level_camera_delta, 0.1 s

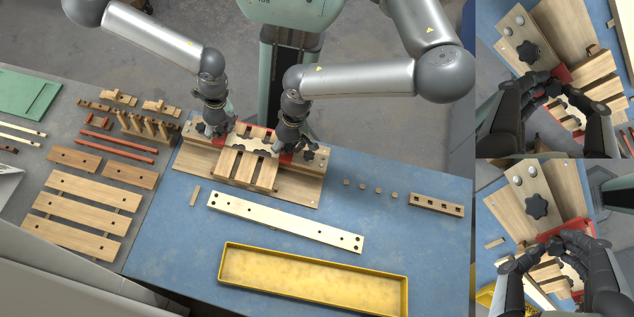R -83 961 576, 0 100 1, 60 -1 80, 28, tips 0 -22 144, 23 17 145, 0 24 147, -23 16 145. L 122 959 512, 0 100 -1, -82 0 -57, 29, tips 0 22 145, 23 -17 146, 0 -24 147, -23 -17 145. Base. Camera 1064, -3 90 44, 100 3 0

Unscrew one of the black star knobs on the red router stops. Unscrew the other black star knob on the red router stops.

R501500501500441500485t500507498i500500500m500492498r500500500 L500500502500441500485t500491498i500500500m500510498r500500500 B500500500
